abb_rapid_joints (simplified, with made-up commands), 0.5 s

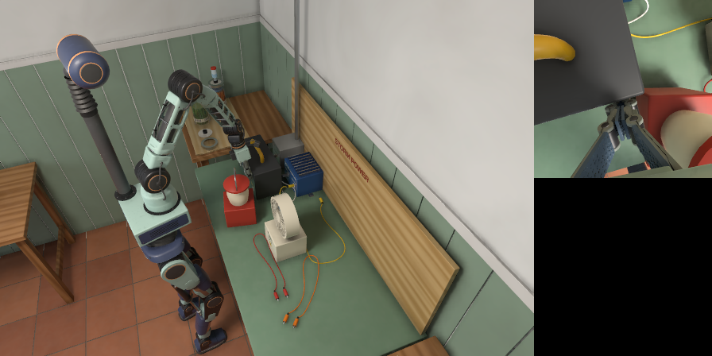R joints -2 30 12 123 -35 28 54, 447 44 943, 11 -16 -98, -18 -97 14, 0. Torso joints 437. Base. Camera -112 -1129 2149, 35 64 -69, 85 -53 -5
MoveAbsJ [-2.1,29.7,12.0,122.9,-35.5,28.5,54.0], v10, fine, tool0;
g_MoveTo 0.0;
Set_torso [436.6];
Set_base [0.0,0.0,0.0];

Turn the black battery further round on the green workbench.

MoveAbsJ [-4.2,28.5,9.7,124.8,-38.2,25.8,56.6], v20, fine, tool0;
g_MoveTo 0.4;
Set_base [1.0,-0.6,-0.1];
